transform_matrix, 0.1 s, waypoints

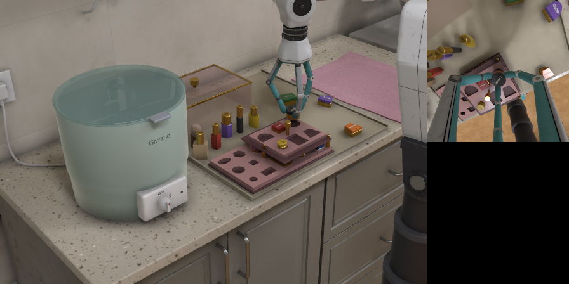R 442 -154 94, 0 0 -100, -94 -35 0, 31, tips 0 -21 199, 20 12 199, -18 11 199. Base. Camera -388 1062 879, 58 -63 -51, -75 -66 -4
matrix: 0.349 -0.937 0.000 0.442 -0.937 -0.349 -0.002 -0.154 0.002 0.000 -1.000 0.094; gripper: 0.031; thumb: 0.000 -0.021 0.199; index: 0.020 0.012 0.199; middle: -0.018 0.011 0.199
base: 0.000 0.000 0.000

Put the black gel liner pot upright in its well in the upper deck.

matrix: 0.348 -0.938 -0.003 0.440 -0.938 -0.348 0.001 -0.153 -0.002 0.003 -1.000 0.088; gripper: 0.016; thumb: 0.000 -0.011 0.196; index: 0.006 0.004 0.194; middle: -0.005 0.005 0.195
